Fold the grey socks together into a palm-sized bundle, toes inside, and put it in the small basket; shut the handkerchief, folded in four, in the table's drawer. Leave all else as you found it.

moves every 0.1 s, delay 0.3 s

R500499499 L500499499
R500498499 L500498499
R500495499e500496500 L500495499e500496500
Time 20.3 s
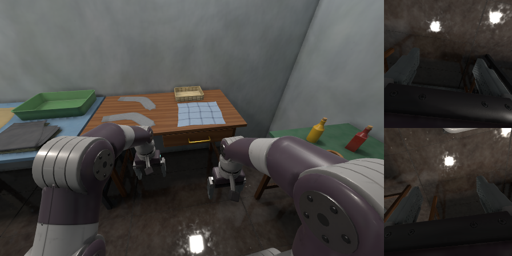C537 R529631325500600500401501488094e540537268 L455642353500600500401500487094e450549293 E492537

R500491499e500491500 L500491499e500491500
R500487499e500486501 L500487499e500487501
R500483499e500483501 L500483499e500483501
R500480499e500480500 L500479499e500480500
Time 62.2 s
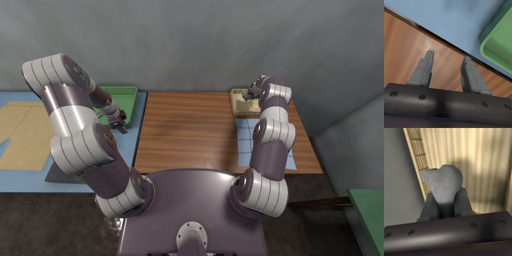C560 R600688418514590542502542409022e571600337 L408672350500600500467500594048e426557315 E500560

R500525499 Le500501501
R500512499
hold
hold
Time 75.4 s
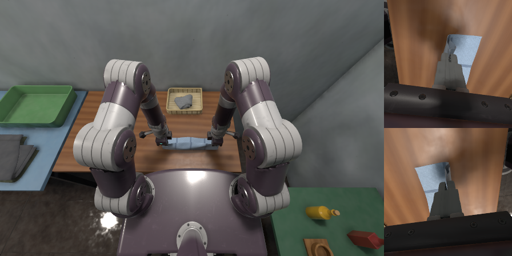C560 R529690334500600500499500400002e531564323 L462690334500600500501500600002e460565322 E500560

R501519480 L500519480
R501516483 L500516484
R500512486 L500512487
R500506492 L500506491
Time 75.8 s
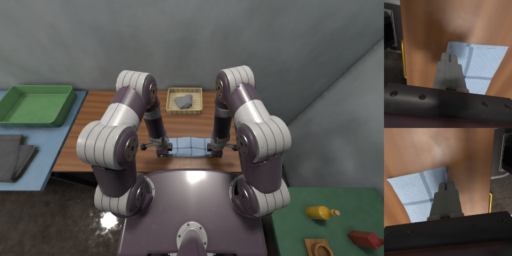C560 R529701322500600500499500400002e527574327 L462702322500600500501500600002e462574324 E500560

hold
hold
hold
R500500497500500500530 L500500497500500500530
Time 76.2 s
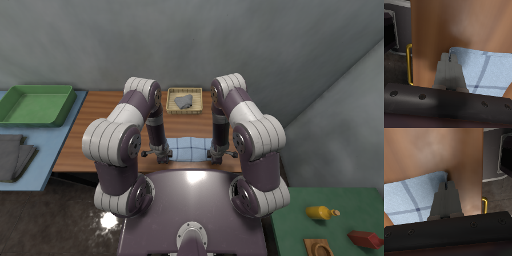C560 R529707316500600500499500400002e525581329 L462707317500600500501500600002e464580325 E500560

R500498493 L500498494
R500489490 L500489490
R499480491500501500500 L500479491
R496473498500506500500 L497471500
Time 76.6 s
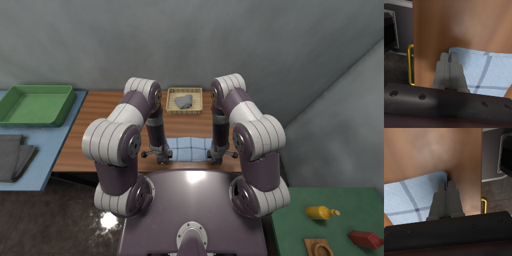C560 R529707316500600500499500400004e525581329 L462707317500600500501500600004e464580325 E500560

R490471506500513500500 L493467511
R483481512500522500500 L488474520
R477492515500530500500 L484483525
R475498516500533500500 L483488526
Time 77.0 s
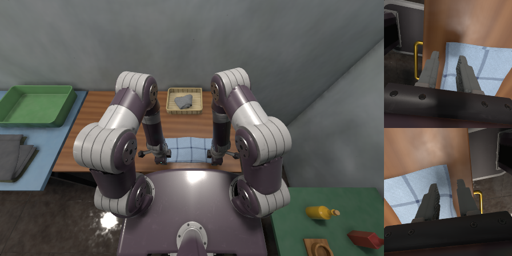C560 R528698314500600500492500400032e524573325 L460697315500600501502499600032e463572321 E500560

R475500514499533500500 L483490526
R475500513500533501500 L484491525
R476500513500533501500e493501498 L484490525e486496497
R476500514500533501500e487503499 L483489525
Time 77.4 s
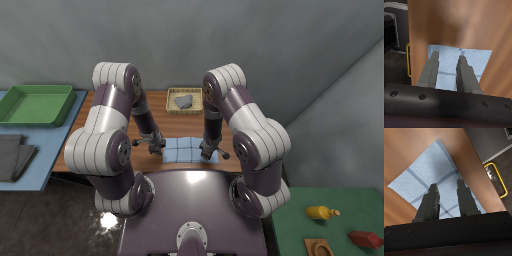C560 R518694320501600500450501414032e519567320 L454690326500600500501500600032e455563319 E500560

R476500514500533500500e489504497 L483489525e493497502
R475500515500533500500 L483490525e490499502
R476500514501533500500 L483491524
R478500512501530500500 L485491523
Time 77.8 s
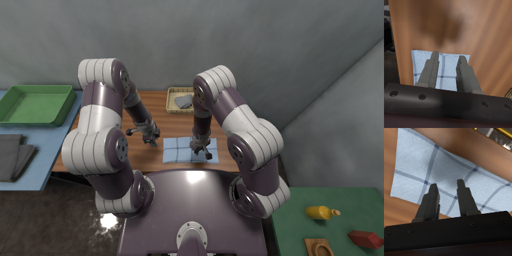C560 R508695327500600500414500449032e512568319 L447686338501600500502500600032e449561319 E500560

R482500510500525501500 L488493518500500501500
R490500505500515501500 L493495510
R497499501
hold
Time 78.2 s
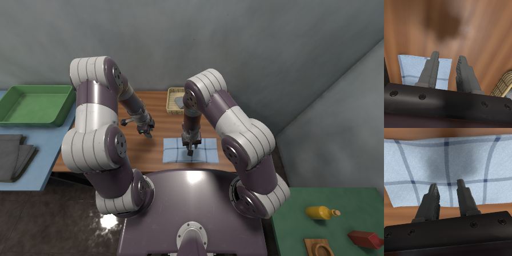C560 R498695333501600500400501493032e507570318 L440682348501600500502500600032e444560320 E500560

hold
hold
hold
R501500500
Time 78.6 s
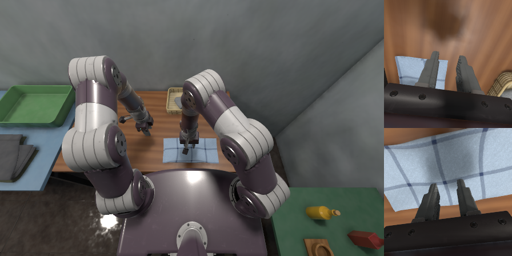C560 R496695334500600500400500501032e506570318 L439682350500600500501500600032e443560320 E500560

L502499499
hold
hold
hold
R507517497500500500526
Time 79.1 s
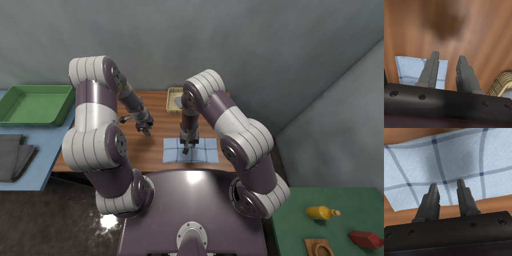C560 R496695334500600500400500501032e506570318 L439682350500600500501500600032e443560320 E500560

R511533496
R508530497
R504519499
R502513499
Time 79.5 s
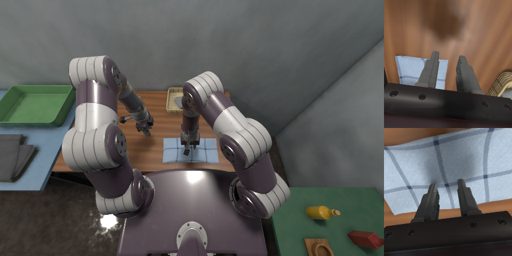C560 R497698334500600500400500501034e506573320 L439681350500600500501500600032e444560321 E500560

R501510498
R501506499
R501506499500499500500
hold
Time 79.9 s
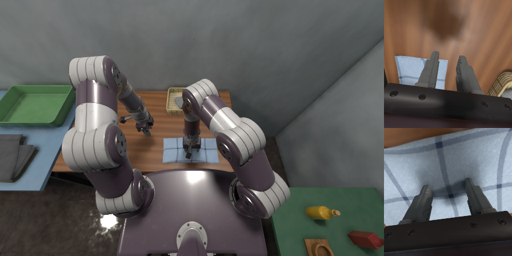C560 R499709333500600500400500501058e505582323 L439682350500600500501500600032e444560320 E500560

hold
R501507498500500500490
R501507499500500500490
R501506499500500500490
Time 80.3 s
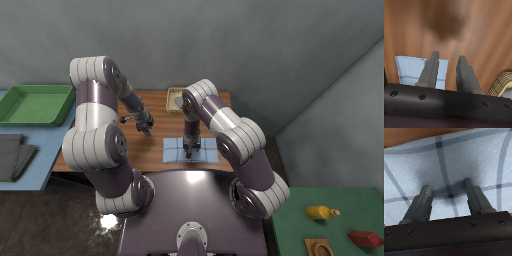C560 R499709334500600500400500501058e505582324 L439682350500600500501500600032e443561321 E500560

R501506499500500500490
R501505499500500500490
R501504498500500500490
R501504498500500500490
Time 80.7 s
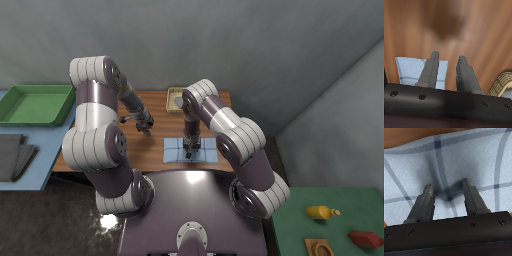C560 R499709334500600500400500501049e505582324 L439682350500600500501500600032e443561321 E500560

R501504498500500500490
R501504498500500500490
R501504498500500500490
R501504499500500500490
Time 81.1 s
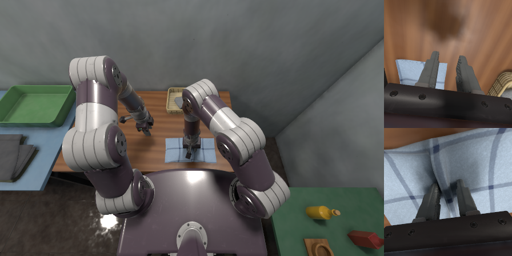C560 R499709334500600500400500501026e505582323 L439682350500600500501500600032e443561321 E500560

R501504499500499500491
R501504499500499500493
R501504499500500500494
R501504499500500500495
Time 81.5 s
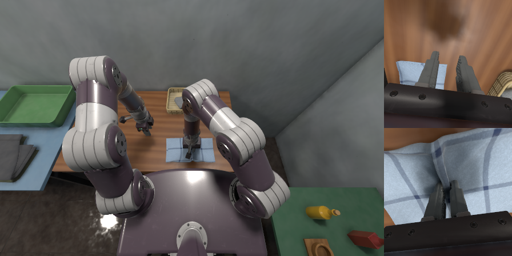C560 R499709334500600500400500501012e505582323 L439682350500600500501500600032e443561321 E500560

R501504499500500500495
R501503499
R501502499
R501500498
R501497498
R501489499
R501483499
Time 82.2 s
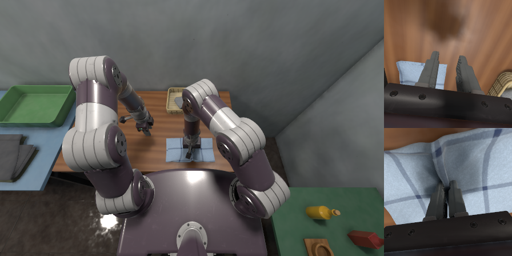C560 R499708333500600500400500501010e505582323 L439682350500600500501500600032e444561321 E500560

R501487499
R501495499
hold
hold
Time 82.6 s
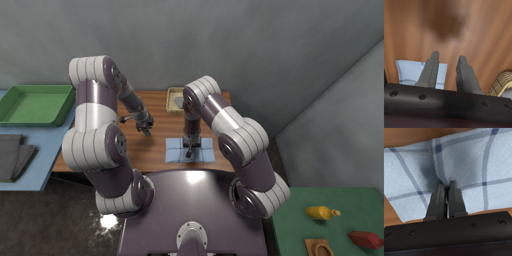C560 R499704333500600500400500501010e506578322 L439681350500600500501500600032e444560320 E500560

R501507499
R501514499
R500513499
R500509499
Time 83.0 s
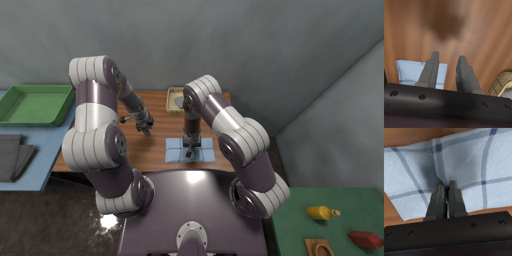C560 R499704333500600500400500501010e506577321 L439681350500600500501500600032e444560320 E500560

hold
R501502499
hold
hold
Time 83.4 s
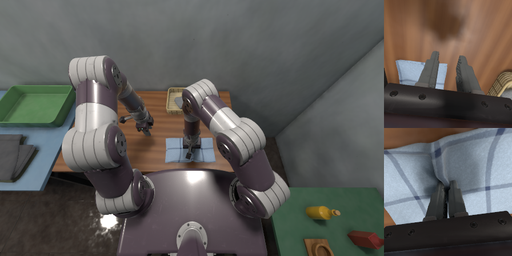C560 R499709333500600500400500501010e505582323 L439681350500600500501500600032e444560320 E500560

R501502500500500500540
R501501500500500500540
R501501499500500500540
R501501499500500500523
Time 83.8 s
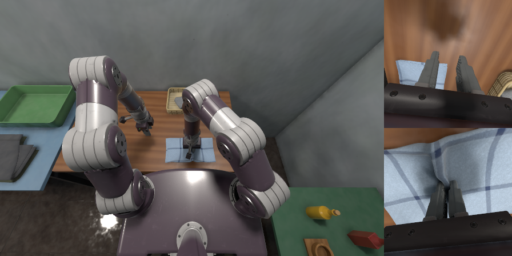C560 R499709333500600500400500501010e505582323 L439682350500600500501500600032e444561321 E500560

R501502499
R500501499
hold
hold
